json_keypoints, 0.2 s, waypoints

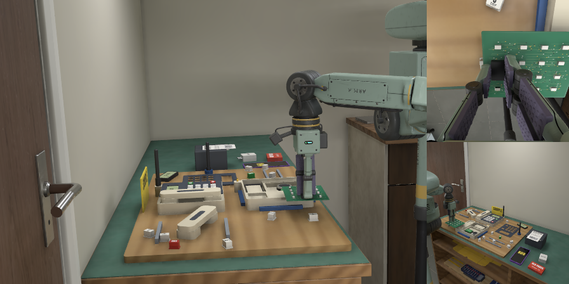R 512 173 84, 0 0 -100, -6 -100 0, 17. Base. Camera 745 1412 436, -1 -98 -18, -100 2 -5
{"arm": {"points": [511.4, 172.9, 203.9, 512.8, 191.3, 83.9, 510.7, 154.3, 83.9]}, "base": [0.0, 0.0, 0.000]}

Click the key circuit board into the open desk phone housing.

{"arm": {"points": [515.6, 142.0, 203.9, 520.5, 150.6, 83.9, 511.3, 132.9, 83.9]}}
